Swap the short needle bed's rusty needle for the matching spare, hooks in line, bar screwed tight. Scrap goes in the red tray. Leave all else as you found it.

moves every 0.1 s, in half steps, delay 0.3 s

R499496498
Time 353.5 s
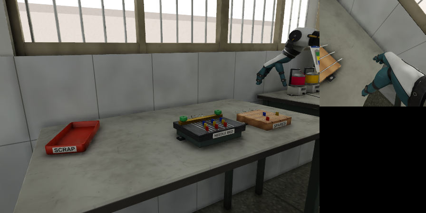C513 R629531486500600500435500576096t515488623i521606624m504606625r487607622l472604602e678495397

hold
Ri501500500r500489501l500498501
Ri502500500m501500500r500458494l502476507
Ri502500500m502500500r502437467l506446496
Rm502500500r503450448l507439468
Rl505462455
Rl501489465
Rl500500486
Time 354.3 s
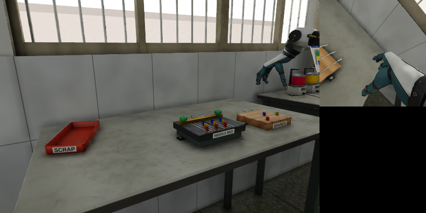C513 R629531486500600500435500576096t515488623i523605624m505606625r488562613l474576609e678495397

Rr500501495l501500495
R500490496l501501497
R500476496l500501497e500480500
R499458498r500500499l500501499e497462499
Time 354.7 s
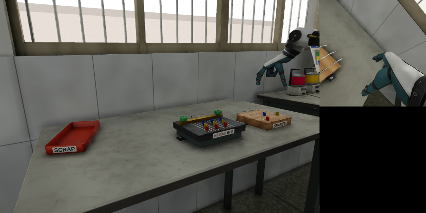C513 R629531486500600500435500576096t515488623i523606624m506606625r490539571l478538563e678495397

R499446498e496450500
R498454497e495454498
R500468496e496464497
R499484498
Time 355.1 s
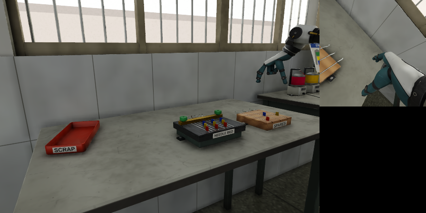C513 R629528486500600500435500576096t515488623i523606624m506606625r490541566l479539560e678491397

hold
hold
hold
hold
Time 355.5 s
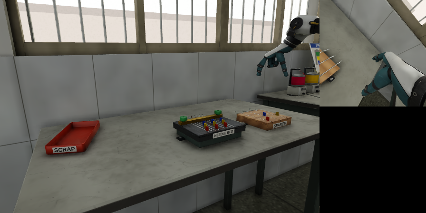C513 R629519486500600500435500576096t515488623i523606624m506606625r490540566l479539560e677484396

hold
B500502504
B502509516
B503519533
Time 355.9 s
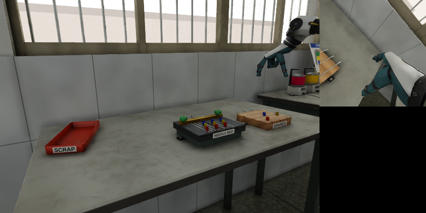C513 R629520486500600500435500576096t515488623i523606624m506606625r490540566l479539560e677485396

B504529548
B505536559
B506539566
B505540569
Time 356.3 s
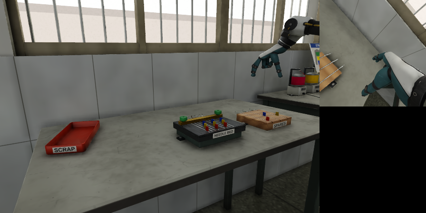C513 R619520485499600500432500573096t515488623i523606624m506606625r490540566l479539560e670485397

B505537563
B504532555
B503525543
B502515526
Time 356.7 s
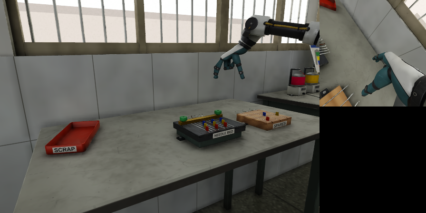C513 R569520473500600500419500558096t515488623i523606624m506606625r490540566l479539560e638485397

hold
hold
hold
hold
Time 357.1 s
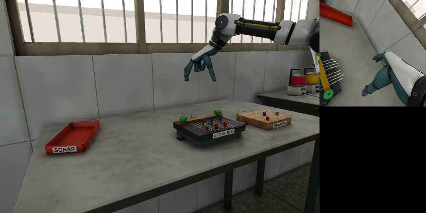C513 R539520459501600500412500548096t515488623i523606624m506606625r490540566l479539560e617484393

hold
hold
hold
hold
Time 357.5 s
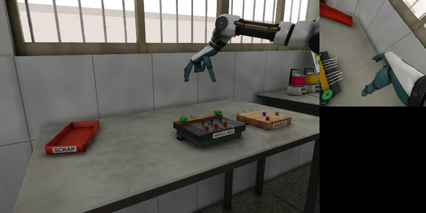C513 R540520461500600500412500548096t515488623i523606624m506606625r490540566l479539560e617484393

hold
hold
hold
R492500482500510500500t500508501i500489501m500492500
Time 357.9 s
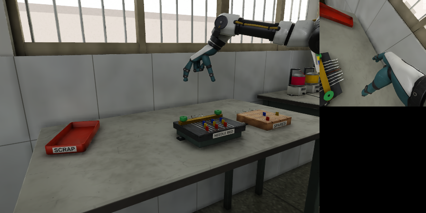C513 R539520459500600500412500547096t515488623i523606624m506606625r490540566l479539560e617485393

R485506465500522500500t500512501i500485501m500488500
R473516439500536500500t500513501i501487500m500488500
R466522423500550500500t500512500i501489500m500488500
R457526407500560500500t500513500i500488500m500488500
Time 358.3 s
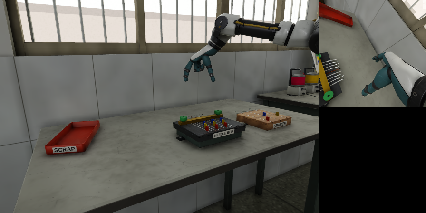C513 R539520459500600500413500549096t515490624i523602625m506604625r490540566l479539560e617485393

R452528398502566499500t500512500i500495500m500488500
R450528395502570499500t500505500i500495500m500495500
R452528394499570498500t500504500m500496500
R454526402499566498500t500507499i500494499m500496499r500500499l500500499
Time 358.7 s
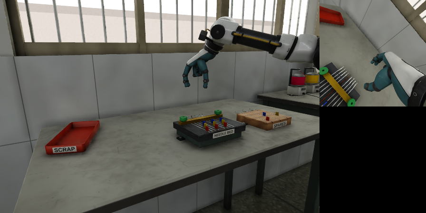C513 R533525445500600500433500574064t515507624i524584625m506588625r490540566l479539560e611498380

R461524414499556498500t500502500i500499500m500498500r500499500
R470518434502542499500t501510499i499495500m500494499r500500499l500500499
R480512456502528499500t500498500i500502500m500500501r500500501l500500501
R490504478500514500500i500502500m500501500l500500501
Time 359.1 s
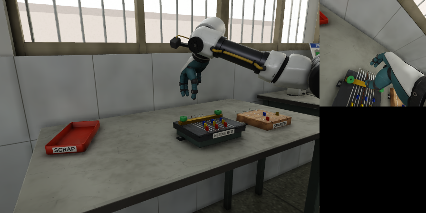C513 R524531425500600500475500597050t515515624i524579625m506580625r490540566l479539560e589510354

hold
hold
Rr500500499
hold
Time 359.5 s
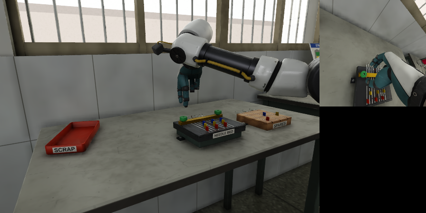C513 R519534415500600500497500600046t515517624i524578625m506578625r490540566l479539560e580510343

R500496496
hold
R501500497500508500500
R502504499500522500500
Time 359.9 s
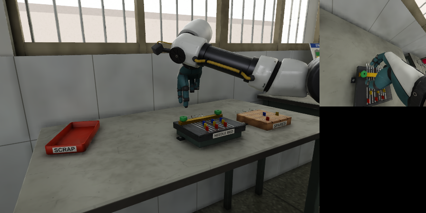C513 R519534415500600500497500600049t515515624i524579625m506579625r490540566l479539560e580510343

R499508498500540500500
R499510498499556498500
R497514499500564500500
R499514498502568499500
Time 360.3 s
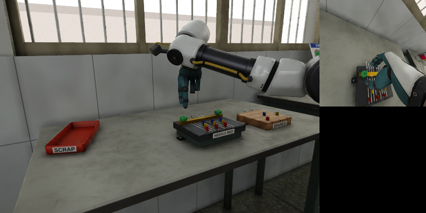C513 R519535415500600500507500600049t515515624i524579625m506579625r490540566l479539560e579510343

R500516500502568499500
R500514500500568500500
R500516500500566500500
R499516498500562500500
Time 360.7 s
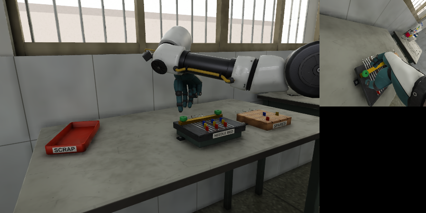C513 R519538415500600500550500587049t515515624i524579625m506579625r490540566l479539560e571505344

R501516497500552500500
R501516497500536500500
R501514497500520500500
R501506497500508500500
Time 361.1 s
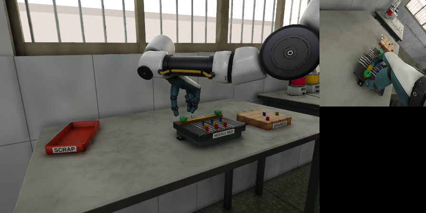C513 R518542415500600500582500557049t515515624i524579625m506579625r490540566l479539560e561498350

hold
hold
hold
hold
